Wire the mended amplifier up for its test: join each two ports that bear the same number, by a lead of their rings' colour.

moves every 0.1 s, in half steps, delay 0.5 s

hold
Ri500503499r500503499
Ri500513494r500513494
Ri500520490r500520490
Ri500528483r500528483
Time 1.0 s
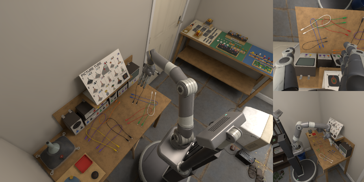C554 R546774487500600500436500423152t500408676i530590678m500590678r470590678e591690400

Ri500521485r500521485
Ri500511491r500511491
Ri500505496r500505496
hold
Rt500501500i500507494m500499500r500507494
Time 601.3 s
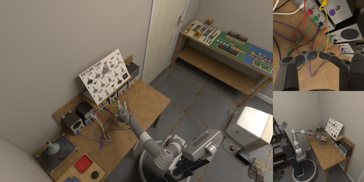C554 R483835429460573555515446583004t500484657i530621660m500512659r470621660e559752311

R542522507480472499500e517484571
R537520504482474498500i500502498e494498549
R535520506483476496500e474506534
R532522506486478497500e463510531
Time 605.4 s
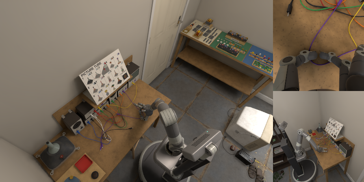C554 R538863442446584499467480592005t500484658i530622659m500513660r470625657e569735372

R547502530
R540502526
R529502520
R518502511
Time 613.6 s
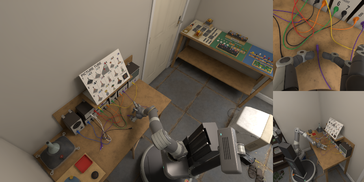C554 R514852437441576527529488595021t500477658i530622659m500521660r470625657e556742337

R499516501
R500508500
hold
hold
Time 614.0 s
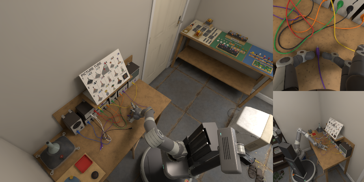C554 R509861439441576527529488595021t500477658i530622659m500521660r470625657e547748341

Rt500502501i500502498m500496500
Rt500503501m500495500
Rt500503501
R501506501t500503501m500495500
Rt500503501m500495500
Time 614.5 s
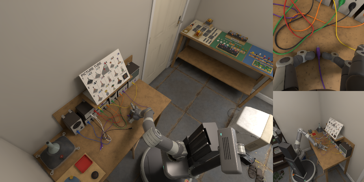C554 R508864439441576527529489595020t500478657i530622659m500521660r470625657e544750343

Rt500503501m500495500
Rt500503501m500495500
Rt500503501m500495500
Rt500499501m500499500
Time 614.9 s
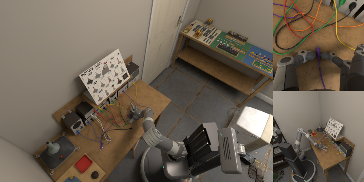C554 R508864439441576527529489595013t500480657i530621660m500516660r470625657e544750343

Rt500507496i500501499m500487492r500496503
Rt500515490i500498502m500475481r500493506
Rt500521486i500494505m500468473r500493506
Ri500492506r500492506
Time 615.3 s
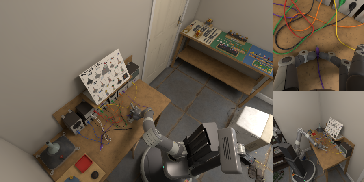C554 R508864439441576527529489595006t500482657i530621660m500511660r470625657e544750343

Rt500523486i500492506m500466473r500492506
Rt500523485i500493505r500492506
R499506499499498501500i500493504r500492506
hold
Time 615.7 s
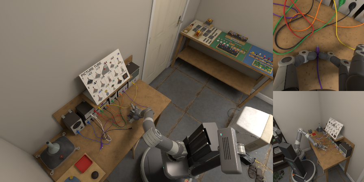C554 R508864439441576527529489595004t500482657i530619662m500510660r470622659e544750343

Ri500495503m500466471r500492506
Ri500509494r500507494
Ri500519485r500512489
Ri500518486r500513488
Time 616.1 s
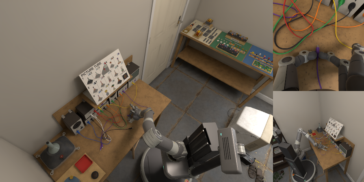C554 R508864439441576528529488595004t500483658i530610668m500510661r470619661e544750342

Ri500512490r500507493
Rr500499501
Rr500495504
Rr500496504
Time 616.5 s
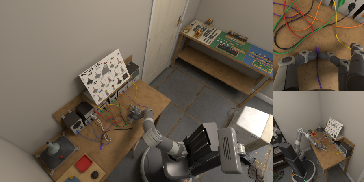C554 R508864439441576528529488595004t500483658i530610668m500510661r470622659e544750342

hold
hold
hold
R499496499
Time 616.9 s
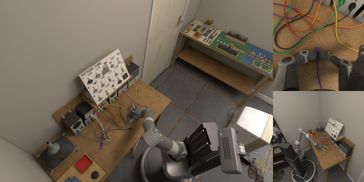C554 R508864439440575527529489595004t500483658i530625656m500511661r470630651e544750343

R499482499e509494486
R493456501497502500500
R486436502493504501500
R472428502487510504500
R455430501480514508500
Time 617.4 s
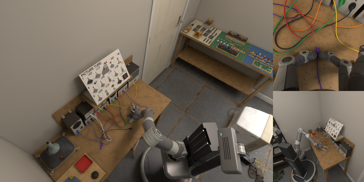C554 R508864439440575527529489595004t500483658i530626656m500511661r470627655e544750343

R443436498474518510500
R441442497470524511500
R438448494467526514500e485510492
R435454494465528518500
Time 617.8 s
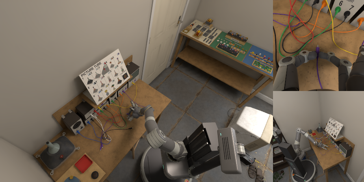C554 R507855439441576526530491595004t500483658i530626656m500510661r470626655e549746340

R435462497465528521500
R432468497465524524500
R429476503466522525500
R426484508468518527500
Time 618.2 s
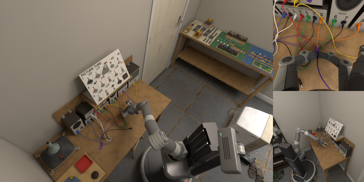C554 R494839438438576519546515588004t500483658i530626656m500510661r470626655e552745337

R423496516471510527500e464530547
R422506525475504523500
R427514529481498518500
R436514528488496514500
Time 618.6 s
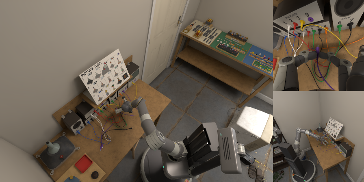C554 R480832437431572513556541572004t500483658i530626656m500510661r470626655e548747338

R457512524494496508500
R474510513
R488504505
hold
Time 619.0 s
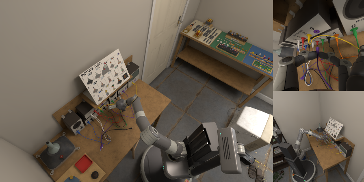C554 R461830441420560503552567553004t500483658i530626656m500510661r470626655e540754347

hold
hold
hold
R498500504
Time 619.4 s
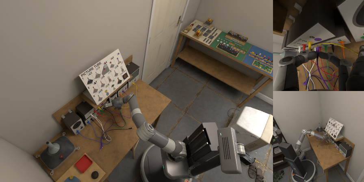C554 R452833445417556498547572551004t500483658i530626656m500510661r470626655e534761356

R495500507501500501500
R493500507
R493500507503500503500
R493500507
R494502508501500501500
